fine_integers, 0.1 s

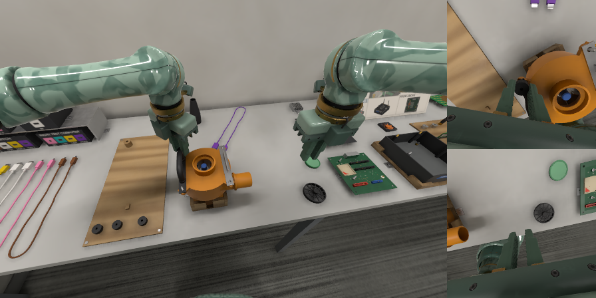R 441 -210 981, 0 -2 -100, 17 -99 2, 14. L 489 118 948, 0 0 -100, -55 -83 0, 21. Base. Head 0 48. Camera 179 0 1291, 67 0 -74, 0 -100 0
44126,-21029,98057,31065,2587,29,1392,48924,11796,94781,30076,-9064,53,2148,0,0,0,-8,8361

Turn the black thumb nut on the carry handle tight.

44137,-21019,98062,31063,2589,29,1392,48881,11691,94727,31230,-3432,44,3648,7,2,0,-13,8358
